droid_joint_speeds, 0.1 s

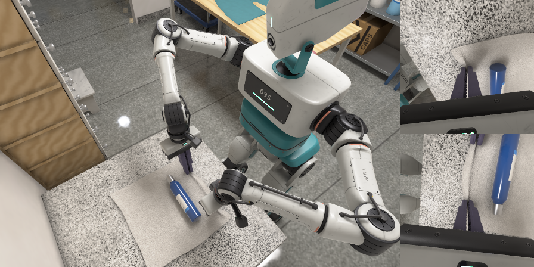R joints 116 21 -115 97 -62 62 -24, 449 -20 17, 0 21 -98, 100 -1 0, 5. L joints 103 44 -100 104 106 -77 -33, 450 143 17, 0 -21 -98, 100 -2 0, 5. Torso joints 304. Base. Camera 660 368 817, -34 -50 -80, -82 57 0

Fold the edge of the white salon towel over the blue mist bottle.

[0.00, 0.00, 0.00, 0.00, 0.00, 0.00, 0.00, 0.95, 0.00, 0.00, 0.00, 0.00, 0.00, 0.00, 0.00, 0.95, 0.000, 0.000, 0.000, 0.00]
